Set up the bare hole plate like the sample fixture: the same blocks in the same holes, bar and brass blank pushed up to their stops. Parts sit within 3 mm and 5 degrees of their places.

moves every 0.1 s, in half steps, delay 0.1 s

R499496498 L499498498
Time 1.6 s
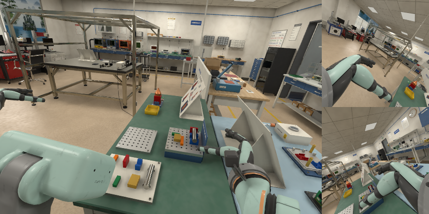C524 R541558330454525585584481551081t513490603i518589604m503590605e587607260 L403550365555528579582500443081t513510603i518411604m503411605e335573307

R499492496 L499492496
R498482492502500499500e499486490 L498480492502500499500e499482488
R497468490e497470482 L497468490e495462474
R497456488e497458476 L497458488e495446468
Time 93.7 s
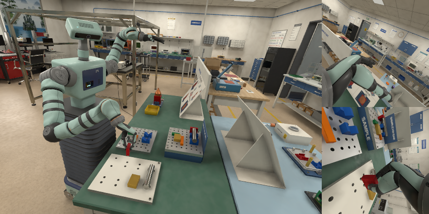C524 R473616390502588453600500505003t513529604i513550605m505537554e385609400 L497505538570528435432500427081t513510603i518411604m503411605e416504613

R516496561500462500500
R513498561501462499500
R515498560501462499500
R515498560500462500500
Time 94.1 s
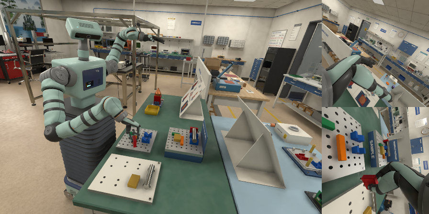C524 R478615403516588455594500533003t513529604i513550605m505538552e386609400 L497505538570528435432500427081t513510603i518411604m503411605e416504613

R515498560501462501500
R515496560503462500500
R515498560501462499500
R515498557500462500500e524500514
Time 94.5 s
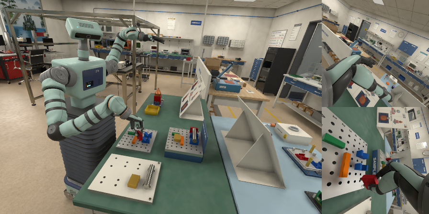C524 R482615416527588462581500559003t513529604i513550605m505538552e390608401 L497505538570528435432500427081t513510603i518411604m503411605e416504613

R515496557500462500500
R515496560501462499500
R515496560501462499500
R515496557500462500500
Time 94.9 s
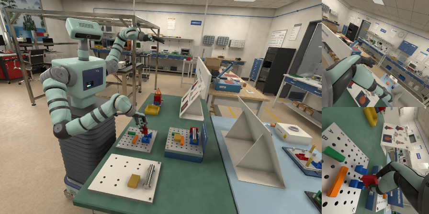C524 R486615429538588471561500579003t513529604i513550605m505538552e395607403 L497505538570528435432500427081t513510603i518411604m503411605e416504613

R515496557500462500500
R515498557503462500500e534496525
R515506554503464500500
R512518546500466500500
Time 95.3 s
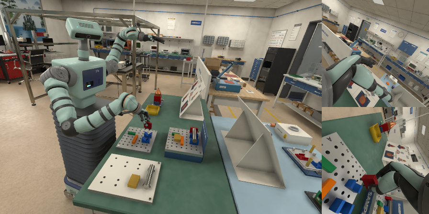C524 R491615443544588484535500594003t513529604i513550605m505538552e402605407 L497505538570528435432500427081t513510603i518411604m503411605e416504613

R507524529500476500500
R501526513500486500500
R497522503
R497514500
